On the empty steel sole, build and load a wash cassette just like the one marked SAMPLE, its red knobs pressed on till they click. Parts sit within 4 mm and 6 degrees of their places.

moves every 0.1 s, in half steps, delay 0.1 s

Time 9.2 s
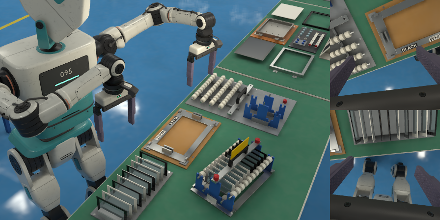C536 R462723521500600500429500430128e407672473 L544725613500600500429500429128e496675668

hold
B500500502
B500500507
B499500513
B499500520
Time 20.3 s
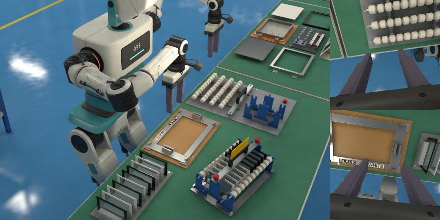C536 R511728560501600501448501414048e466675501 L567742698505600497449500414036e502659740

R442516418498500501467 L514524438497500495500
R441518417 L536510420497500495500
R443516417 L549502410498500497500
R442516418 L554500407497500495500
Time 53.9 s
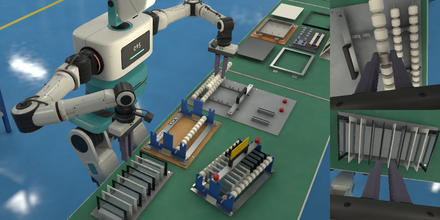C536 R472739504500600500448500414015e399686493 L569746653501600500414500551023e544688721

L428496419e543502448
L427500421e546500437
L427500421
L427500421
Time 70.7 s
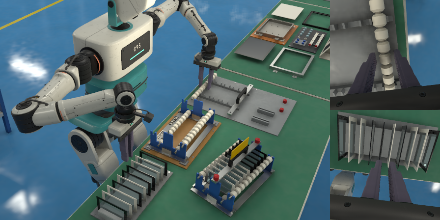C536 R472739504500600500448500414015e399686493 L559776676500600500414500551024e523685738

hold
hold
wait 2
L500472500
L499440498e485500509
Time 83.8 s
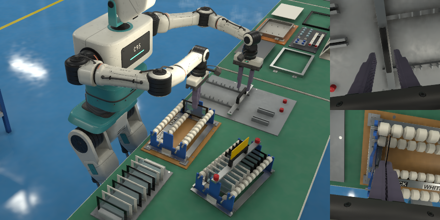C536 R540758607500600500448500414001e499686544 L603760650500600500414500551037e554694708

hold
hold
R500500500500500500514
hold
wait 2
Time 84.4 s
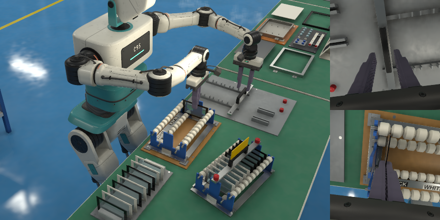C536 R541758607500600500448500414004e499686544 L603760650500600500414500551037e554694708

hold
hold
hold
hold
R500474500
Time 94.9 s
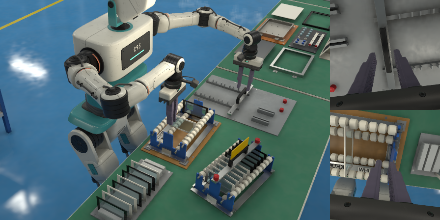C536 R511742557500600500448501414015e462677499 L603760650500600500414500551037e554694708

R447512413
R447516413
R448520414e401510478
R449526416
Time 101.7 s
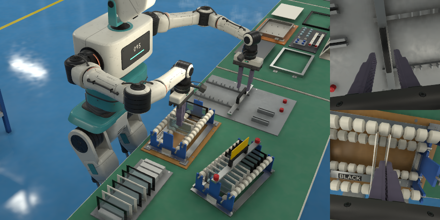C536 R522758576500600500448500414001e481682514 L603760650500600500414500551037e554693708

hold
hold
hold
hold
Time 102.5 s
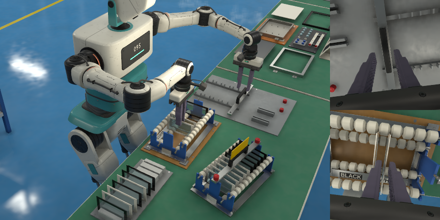C536 R522752576500600500448500414015e481679513 L603760650500600500414500551037e554693708

R487442478
R472458454
R458474430
R449490416
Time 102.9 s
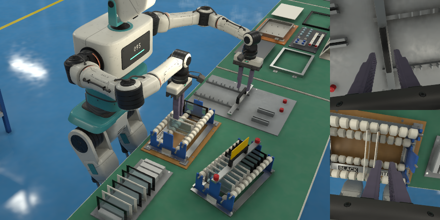C536 R516743566500600500448500414015e471675505 L603760650500600500414500551037e554693708

R447498413
R447502413
R447504413e403506456
R447510413e401506464
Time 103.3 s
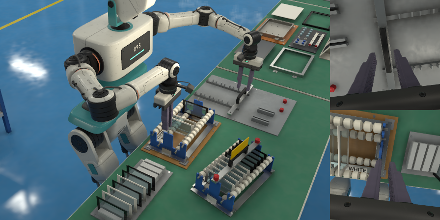C536 R504743547501600501448501414015e450677494 L603760650500600500414500551037e554693708

R447514413
R447516413
R447518413
R448524414
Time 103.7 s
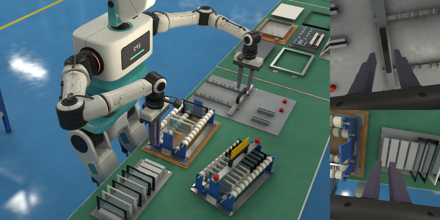C536 R493746527500600501449501414015e428681489 L603760650500600500414500551037e554693708

R451530418
R459536431
R469540449
R482534471
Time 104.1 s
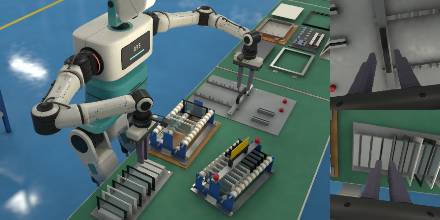C536 R483754512500600501449501414015e412685490 L603760650500600500414500551037e554693708

R495520491
R499508498
R500502500
hold
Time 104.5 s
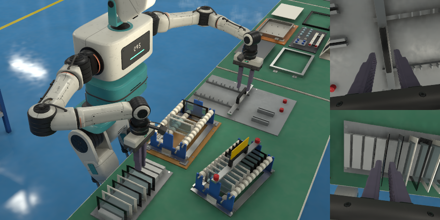C536 R483757511500600500448500414015e411686490 L603760650500600500414500551037e554693708

hold
R501518502
R501534502
R500540500
R500538500
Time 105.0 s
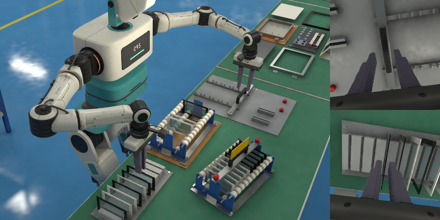C536 R483763511500600500449500414015e411688490 L603760650500600500414500551037e554693708

R500526500
R500514500
R500508500
hold
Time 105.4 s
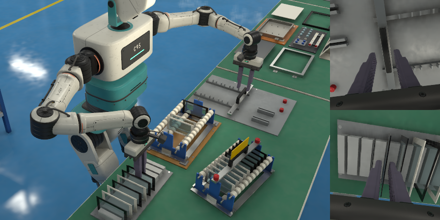C536 R483767511500600500448500414015e412689490 L603760650500600500414500551037e554693708

hold
R500498500500500500485
hold
R500500500
hold
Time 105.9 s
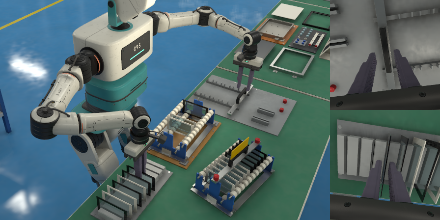C536 R483767511500600500448500414003e412689490 L603760650500600500414500551037e554693708

hold
hold
R500470500e499486498
R501438502e497480502
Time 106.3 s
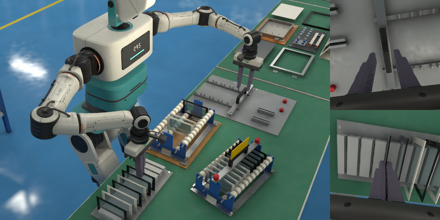C536 R483764511500600500448500414001e412688490 L603760650500600500414500551037e554692708

R502412503e498478501
R504400507e504476500
R513398522e524470497
R525404541e546466495
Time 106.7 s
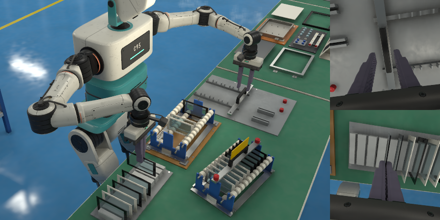C536 R484746512500600500448500414001e411684490 L603760650500600500414500551037e554692708

R536422560e569460498
R545442575
R552462586
R555478591
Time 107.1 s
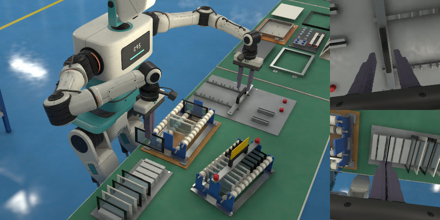C536 R494730529500600500448500414001e431674490 L603760650500600500414500551037e554693708

R556490593
R557496594e601474532
R558500596e599474541
R557500594e596480547
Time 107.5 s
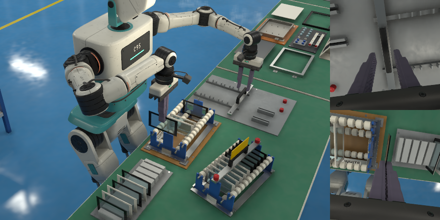C536 R506728550499600499448499414001e454668497 L603760650500600500414500551037e554693708

R557500594e593486554
R558500593e588488561
R558500593e581486568
R556500593
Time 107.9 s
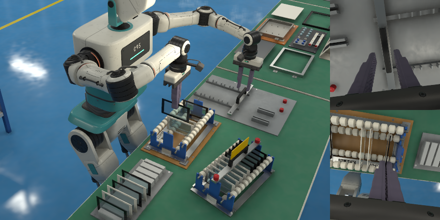C536 R519728571499600500448499414001e475665511 L603760650500600500414500551037e554693708

R556502593
R558506593
R557514592
R553526585
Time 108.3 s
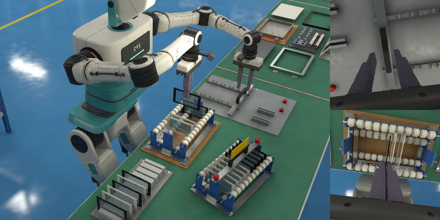C536 R530729589499600500448499414001e486664525 L603760650500600500414500551037e554693708

R541540564
R526548540
R515540517
R505526504
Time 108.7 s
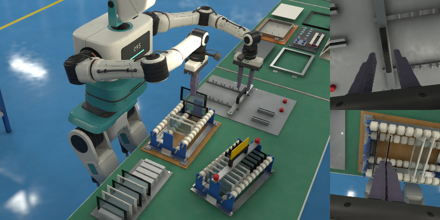C536 R537739602499600500448499414001e496670540 L603760650500600500414500551037e554693708

hold
hold
R502500499
hold
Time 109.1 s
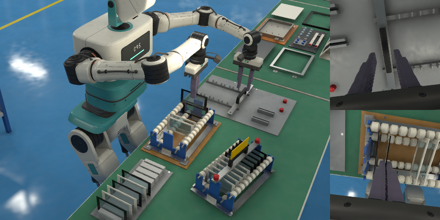C536 R537740602500600500448500414001e496670540 L603760650500600500414500551037e554693708

R500504500
R500518500
R500536500
R500550500
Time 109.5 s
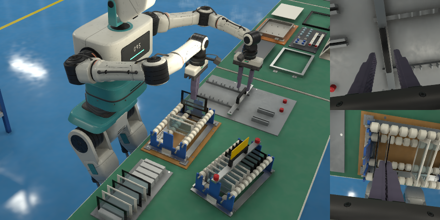C536 R538744602500600500448500414001e496673540 L603760650500600500414500551037e554693708

R499558498
R500552500
R500542500
R500528500
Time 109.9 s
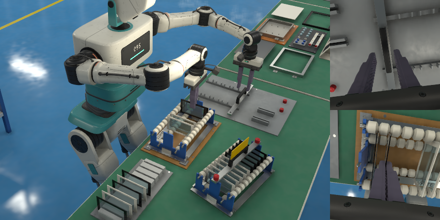C536 R538755602500600500448500414001e497677539 L603760650500600500414500551037e554693708

R500518500
R500508500
hold
R500502500
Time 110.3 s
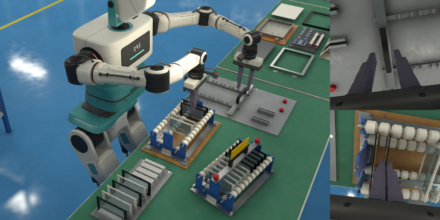C536 R537758602500600500448500414001e497680539 L603760650500600500414500551037e554693708

hold
R500502500500500500514
hold
hold
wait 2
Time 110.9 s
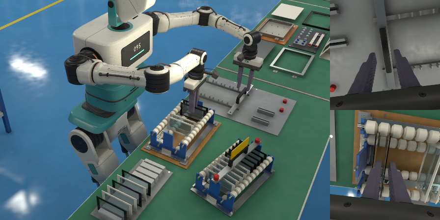C536 R538758602500600500448500414015e497680540 L603760650500600500414500551037e554693708

hold
hold
hold
R500472500
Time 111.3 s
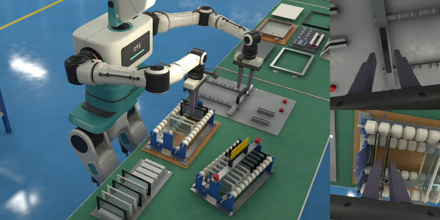C536 R537758602500600500448500414015e497680540 L603760650500600500414500551037e554693708

R499444498
R494436490e489458490
R486442476
R472458449
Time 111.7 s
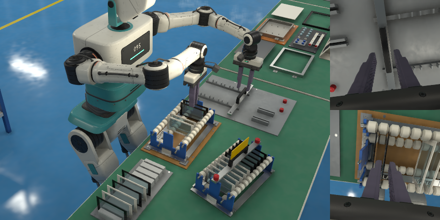C536 R537747600500600500448500414015e495672537 L603760650500600500414500551037e554693708

R457476425
R448490414
R446498411
R446500411
